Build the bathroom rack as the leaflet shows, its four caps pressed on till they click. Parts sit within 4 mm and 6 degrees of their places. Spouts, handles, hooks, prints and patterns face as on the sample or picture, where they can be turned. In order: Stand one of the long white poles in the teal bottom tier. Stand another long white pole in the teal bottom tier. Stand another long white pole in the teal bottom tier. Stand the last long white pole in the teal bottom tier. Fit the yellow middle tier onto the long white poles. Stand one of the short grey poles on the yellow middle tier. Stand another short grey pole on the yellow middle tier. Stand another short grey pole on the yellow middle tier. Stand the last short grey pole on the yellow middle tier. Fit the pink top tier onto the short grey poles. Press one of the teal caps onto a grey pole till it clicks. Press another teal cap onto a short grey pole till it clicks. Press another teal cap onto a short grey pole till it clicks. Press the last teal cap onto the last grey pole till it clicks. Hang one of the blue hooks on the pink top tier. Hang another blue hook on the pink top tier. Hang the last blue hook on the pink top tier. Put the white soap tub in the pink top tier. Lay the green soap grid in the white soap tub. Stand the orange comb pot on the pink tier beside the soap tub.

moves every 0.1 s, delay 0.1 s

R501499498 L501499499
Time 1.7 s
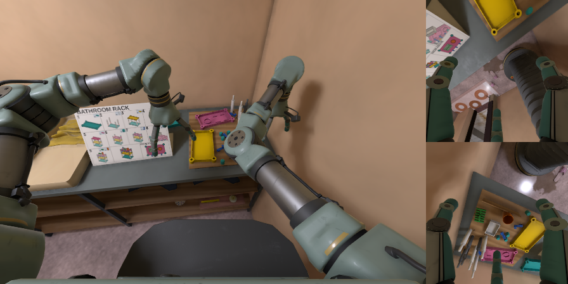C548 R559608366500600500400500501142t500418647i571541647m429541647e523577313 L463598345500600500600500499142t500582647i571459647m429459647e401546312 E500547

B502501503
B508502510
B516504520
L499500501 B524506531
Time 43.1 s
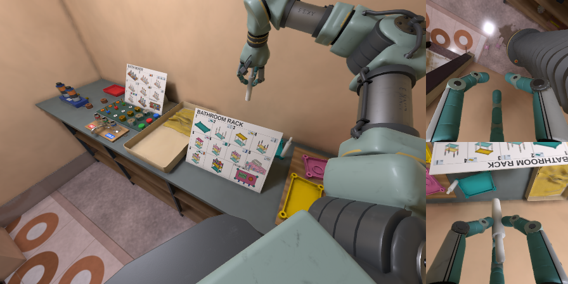C546 R539561394512593534450477583017t500485646i516509646m486508646e587520332 L396578251500600500588500547034t500525646i521488647m479488647e360540194 E472545

hold
hold
E488500
E462498
E427496
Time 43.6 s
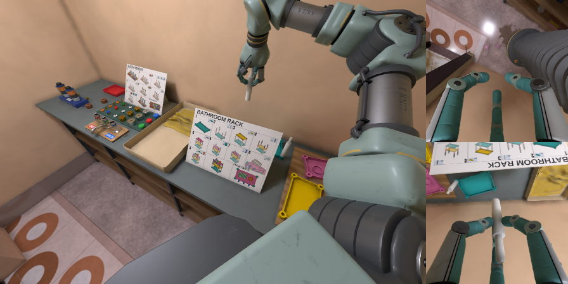C546 R538561394512593534449476583017t500485646i516509646m486508646e586520332 L396578251500600500588500547034t500525646i521488647m479488647e360540193 E471545

E397493
E382492
E386492
E409494
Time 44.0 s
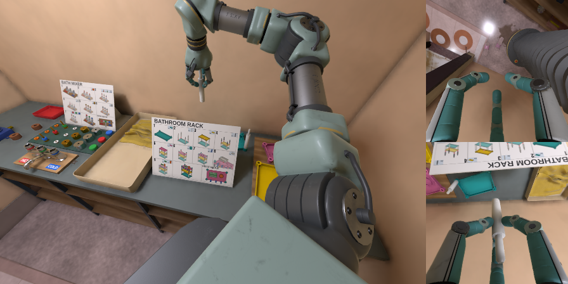C544 R479562397500593536424476561017t500485646i516509646m486508646e546520355 L394579213500600500567500574034t500525646i521488647m479488647e381540148 E451544

hold
hold
hold
hold
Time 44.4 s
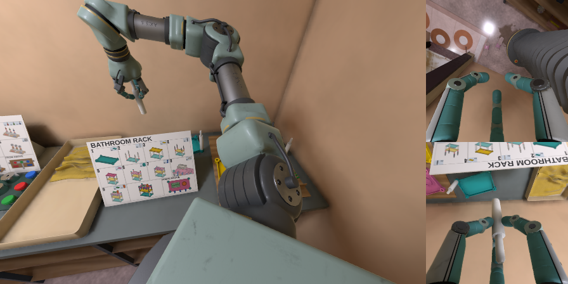C543 R429562382489593534409476535017t500485646i516509646m486508646e505521363 L404579182500600500541500591034t500525646i521488647m479488647e410541115 E434543

hold
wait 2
R502496500500498500500t501511494i486490491
R502495500500495500500
R502499501500491500500
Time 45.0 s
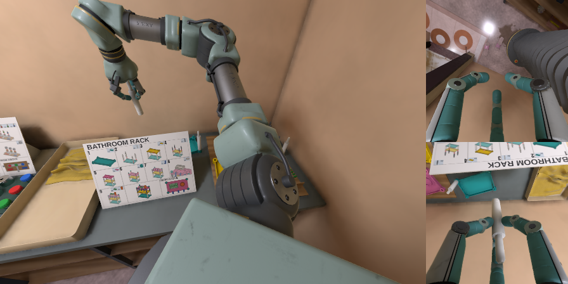C543 R427562382489593534409477534017t500484646i516508646m486508646e504521363 L404579181500600500540500592034t500525646i521488647m479488647e412541114 E433543

R503506502500487500500
R504514504500483500500t501510495i488493493m510494495
R505518505500479500500t501508497i490494495m507496497
R504520504500477501500t501508497
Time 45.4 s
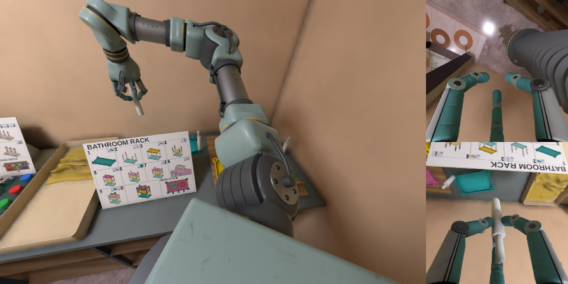C543 R428564383484593532405477520017t500484646i516508645m486508646e507523365 L404579181500600500540500592034t500525646i521488647m479488647e412541114 E433543

R504521504500476501500
R504521503500476500500t501508496m508496496
R504521504500476500500
R503520503500476500500
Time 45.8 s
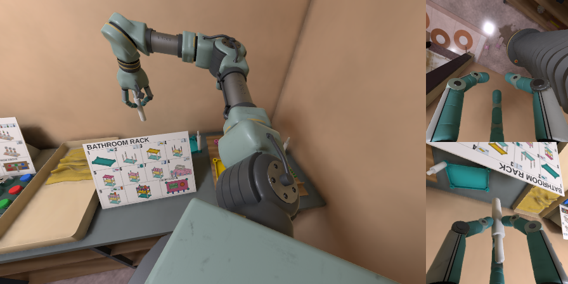C543 R428572384475593526403476492018t500484646i516508646m486508646e512530367 L404579181500600500540500592034t500525646i521488647m479488647e411541114 E433543

R503521504500477501500
R503521504500477501500
R504522504500477500500
R504521503500476500500
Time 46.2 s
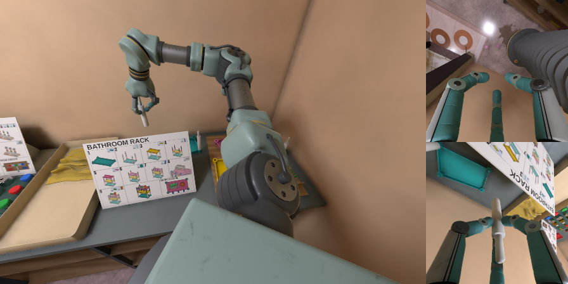C543 R429580385469593518410476465018t500484646i516508646m486508646e517536369 L404579181500600500540500592034t500525646i521488647m479488647e411541114 E433543

R503520503500476500500
R503521503500476500500
R503521503501476500500
R503521503501476501500
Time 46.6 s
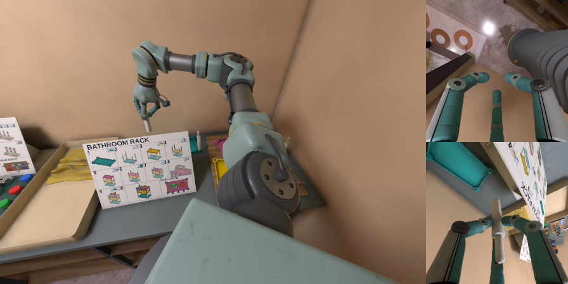C543 R429588387465593508424476440018t500484646i516508646m486508646e519540369 L404579181500600500540500592034t500525646i521488647m479488647e411541114 E433543

R503521503500476501500e496505501
R503521504500477500500
R502521504500476500500
R502521503501476500500
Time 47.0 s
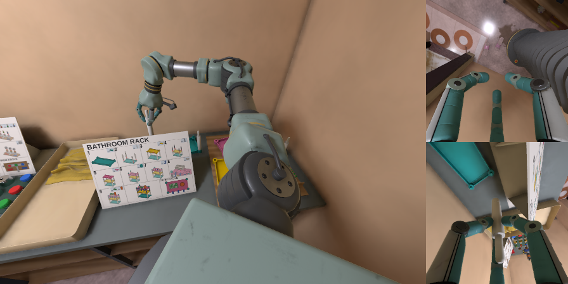C543 R430596388464593497445476420018t500484646i516508646m486508646e520543370 L404579181500600500540500592034t500525646i521488647m479488647e411541114 E433543

R502521502500476500500
R502521502500476500500
R502521502500476500500
R502521502501476500500
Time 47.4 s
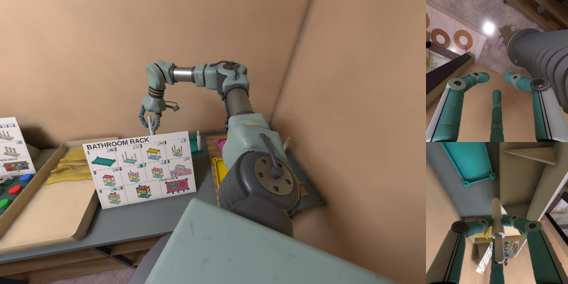C543 R431604389466593487470476407018t500484646i516508646m486508646e516545370 L404579181500600500540500592034t500525646i521488647m479488647e411541114 E433543

R501521501501476501500
R501521501501476500500t501508496i489495495m507495496
R501522500500477500500
R501529500500482500500
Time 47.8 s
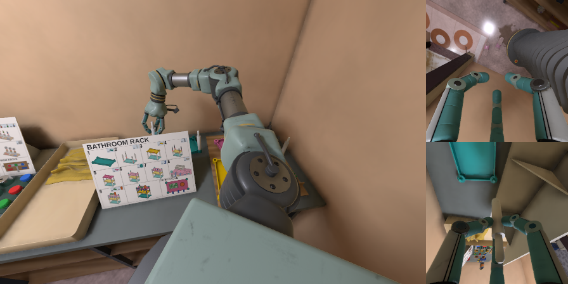C543 R431612390471593478499477403018t500484646i516508646m486508646e510548370 L404579181500600500540500592034t500525646i521488647m479488647e411541114 E433543

R501537499500488500500
R501541499501494500500
R501539499
R501531499
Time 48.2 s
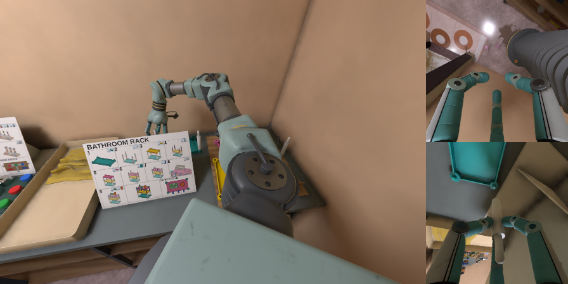C543 R431625390476593473516476404018t500484646i515509646m485508646e504553369 L404579181500600500540500592034t500525646i521488647m479488647e412541114 E433543

R501522499
R501512499
R501506499t501508496i490493494m508496496
hold
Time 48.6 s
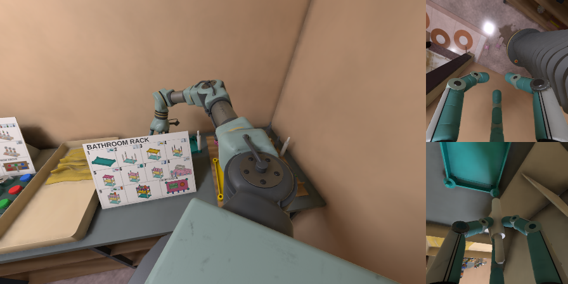C543 R431634390476593473516477404018t500484646i515509646m485508646e503558369 L404579181500600500540500592034t500525646i521488647m479488647e412541114 E433543

R501500498
hold
R501499499
hold
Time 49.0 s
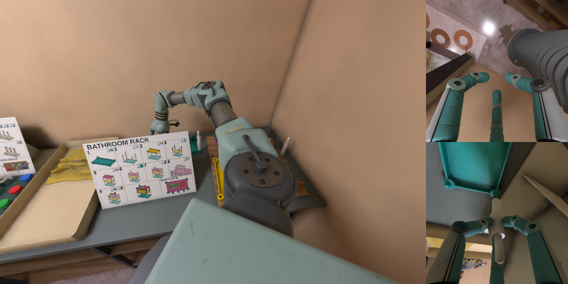C543 R431635390476593474516477404017t500484646i515509645m485508646e503559369 L404579181500600500540500592034t500525646i521488647m479488647e412541114 E433543

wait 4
R501498498
hold
hold
hold
R501500498501500499500t501512494i485490492m515494493
R501501498503500497500t501515492i483488489m518492490
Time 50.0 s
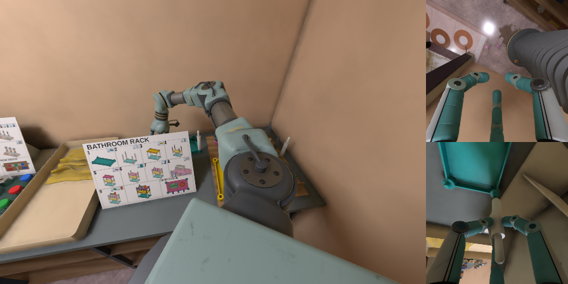C543 R431635390476593474516477404017t500484646i515509645m485508646e502559369 L404579181500600500540500592034t500525646i521488647m479488647e412541114 E433543

R500503497505499496500t501515492i482488489m519491490
R500503498506500496500t501515492m517491490
R500505498504500497500t501515492
R501507499
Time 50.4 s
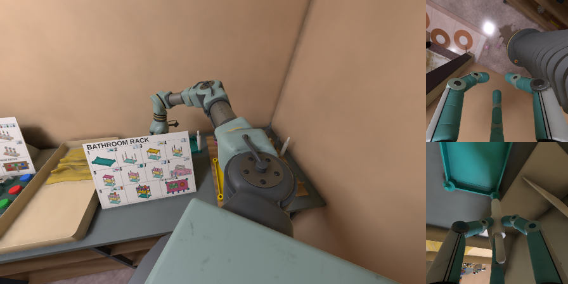C543 R431637389480595478516481403016t500485645i516508645m487508645e501558369 L404579181500600500540500592034t500525646i521488647m479488647e411541114 E433543

R502510499
R503512500
R502512499
R503515499t501517491i478487486m519489488
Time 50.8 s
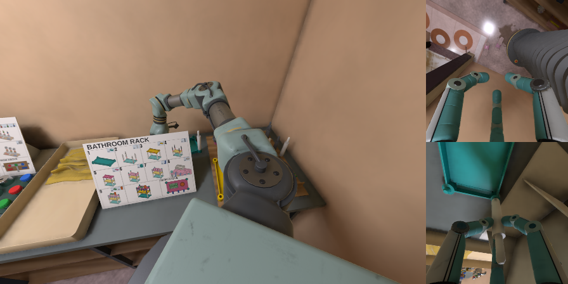C543 R431640390481596479516482403016t500485645i516508645m487509645e500559369 L404579181500600500540500592034t500525646i521488647m479488647e411541114 E433543

R503517499t501518490i476486484m522487486
R503518500t501520489i474484482m525485483
R503516500t501519489
Ri475484483m526484482
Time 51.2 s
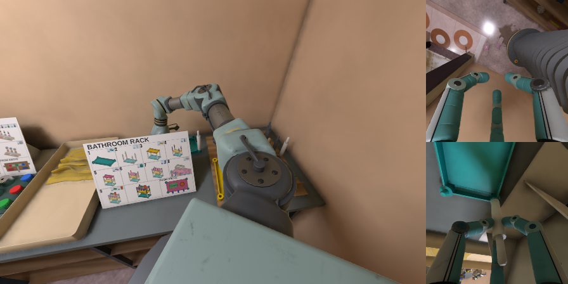C543 R431643390481596480516483403016t500486644i515509645m486509645e499561369 L404579181500600500540500592034t500525646i521488647m479488647e411541115 E433543

hold
hold
R502512500
R501512501
R500512502
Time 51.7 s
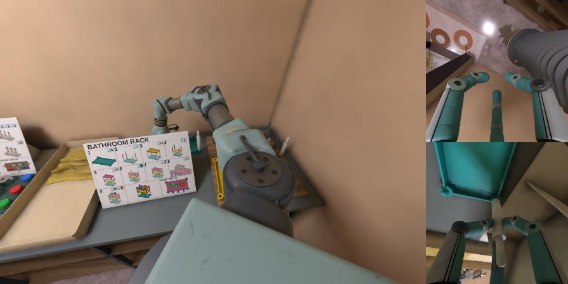C543 R430643391480596480516483403015t500487644i514510644m486509645e499562369 L404579181500600500540500592034t500525646i521488647m479488647e411541115 E433543

R500512502
R500512501
hold
hold
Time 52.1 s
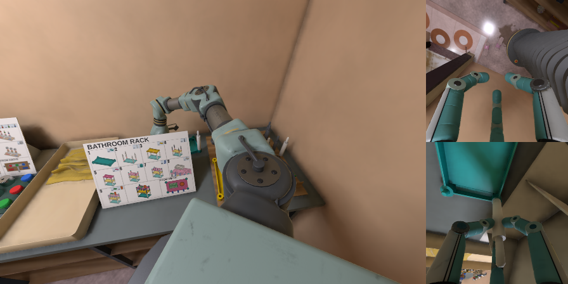C543 R430643391481596479516482403015t500487644i514510644m486509645e497562369 L403579182500600500540500592034t500525646i521488647m479488647e410541116 E433543

R501508500t500509495i487491493m514491492
R501505500t500499500i499500500m501500500
R501502499t500498500i501500500m499501500
R501500499t500497500i502501500m498501500
R501497498t500496500i502501500m497501500
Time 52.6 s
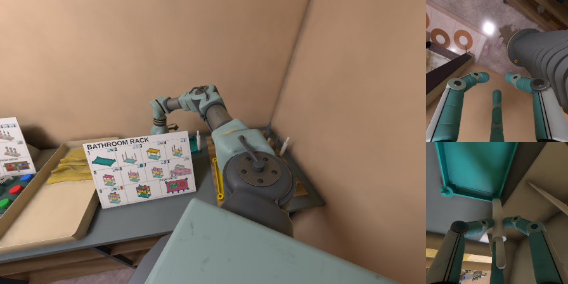C543 R430643391482596479516482403019t500485644i516512645m485510646e497562368 L404579181500600500540500592034t500525646i521488647m479488647e411541115 E433543

R502493498t500490501i507503501m492504500
R502488497t500490502i510504501m492504500
R502481498t500491502i507502501
R501472498i503500501m496502501
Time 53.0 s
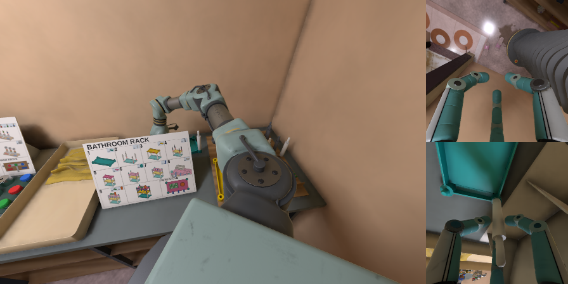C543 R431642390482596479516482403033t500477645i522514645m479513646e499561368 L404579181500600500540500592034t500525646i521488647m479488647e412541114 E433543

R501464500t500497501e502480502
R501460499
R502459499
R509463501502499499500
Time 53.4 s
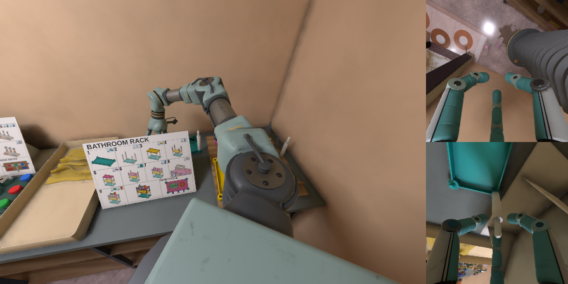C543 R430631390481596480516482403041t500472646i525514646m475515647e501554369 L404579181500600500540500592034t500525646i521488647m479488647e411541114 E433543

R518469504503498498500
R535478509504496497500
R548485513505495496500
R559490517506495496500
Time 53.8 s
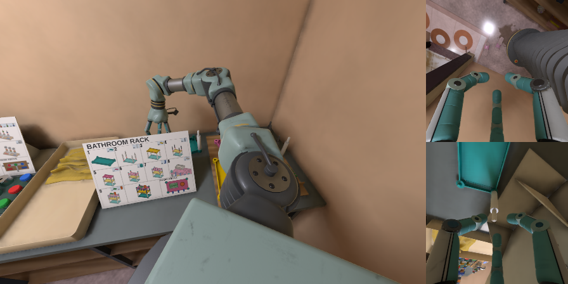C543 R436620391484597482517485403042t500471646i525514646m475515647e508548370 L404579181500600500540500592034t500525646i521488647m479488647e412540114 E433543

R563494517507494495500
R566495517507494495500
R566496515507494495500
R566496514506495495500
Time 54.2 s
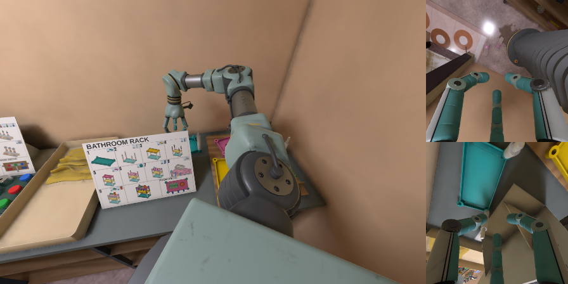C543 R457617398490599489524492403042t500471646i525514646m475515647e524547370 L404579181500600500540500592034t500525646i521488647m479488647e411540114 E433543

R566496513506495495500
R566496511507494495500
R566496510507494495500
R567496508507494495500
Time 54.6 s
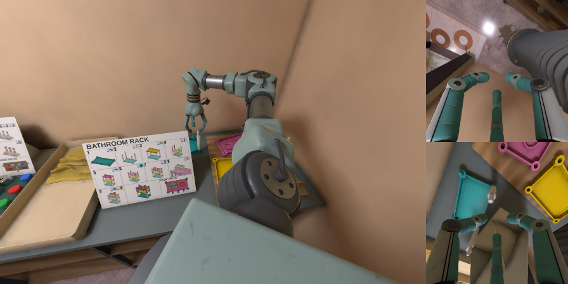C543 R481616403496600496530498404042t500471646i525514646m475515647e543552367 L404579181500600500540500592034t500525646i521488647m479488647e411541114 E433543

R567496506507495495500
R568496504507495495500
R568496502507495495500e542519476
R568495500506494494500e540516474
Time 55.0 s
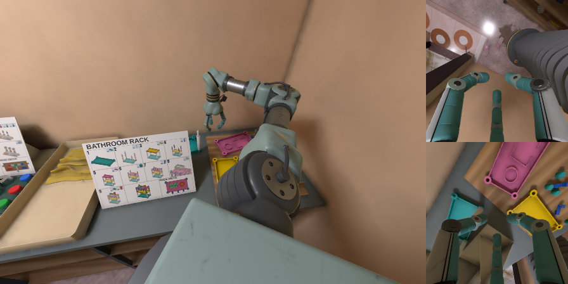C543 R505616406501600505536504407042t500471646i525514646m475515647e560560360 L404579181500600500540500592034t500525646i521488647m479488647e411541114 E433543

R567496497506494494500e541509471
R567496495507494495500e543496468
R568496493507495495500e543492465
R568495491507495495500
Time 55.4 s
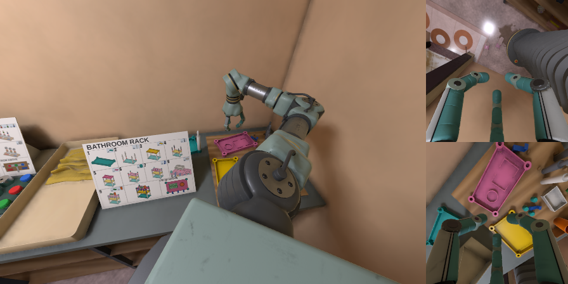C543 R529615405507599513543509410042t500471646i525514646m475515647e575564349 L404579181500600500540500592034t500525646i521488647m479488647e411541114 E433543

R567496489507495495500
R566498487507494495500e538491456
R565499487507494495500e534493456
R561502488506495495500e529496458
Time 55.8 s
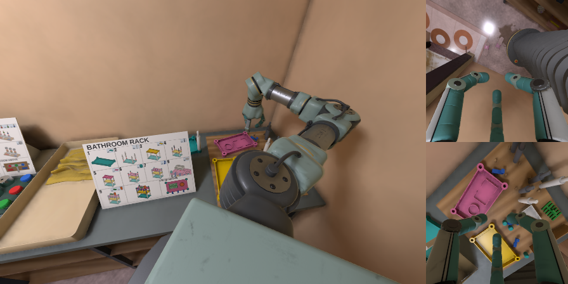C543 R553615403512597522550513414042t500471646i525514646m475515647e590562334 L404579181500600500540500592034t500525646i521488647m479488647e410541115 E433543

R555506489506496496500e522505463
R543511491504496497500e516508470
R530515493504497498500e511508477
R517517496e505504489
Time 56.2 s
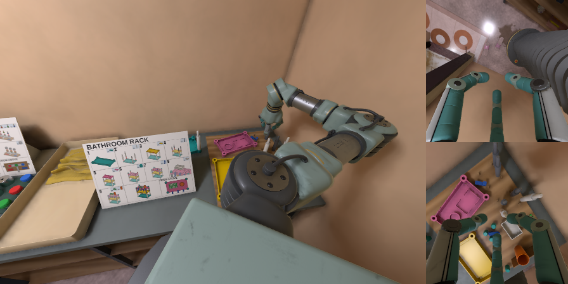C543 R573616399515594529555517418042t500471646i525514646m475515647e598562321 L403579181500600500540500592034t500525646i521488647m479488647e410541115 E433543

R507516498e502500496
R502510499
R500505499
hold
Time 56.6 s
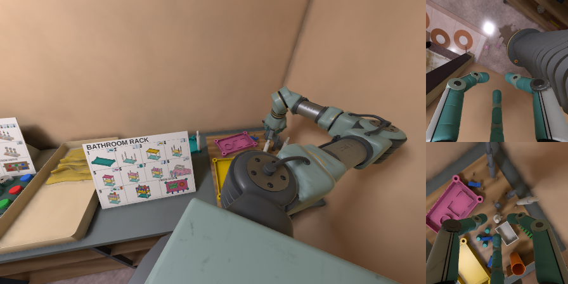C543 R577622398516594532557517420042t500471646i525514646m475515647e600563317 L403579181500600500540500592034t500525646i521488647m479488647e410541115 E433543

hold
hold
R501504499500500499500
R501511499e499500502
R501521500e499500502
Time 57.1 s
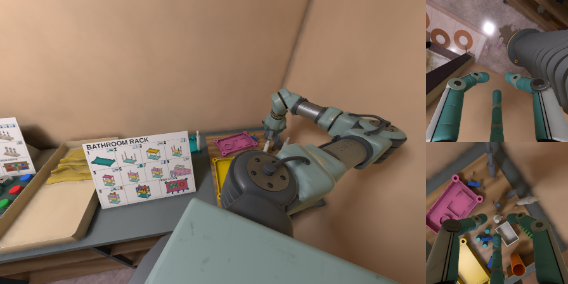C543 R577623398516594532557517420042t500471646i525514646m475515647e600563317 L403579181500600500540500592034t500525646i521488647m479488647e410541115 E433543

R501528499501500500500e499499502
R501534499e498500504
R501535499e497501506
R501531499e496504507
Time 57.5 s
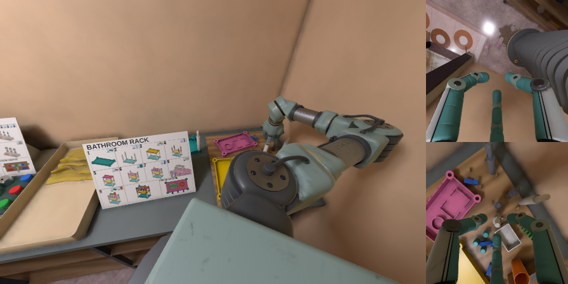C543 R577632398517593532557517420042t500471646i525514646m475515647e599563318 L403579181500600500540500592034t500525646i521488647m479488647e410541115 E433543

R500526499e497508504
R500519499e498510501
R501514499e498510501
hold
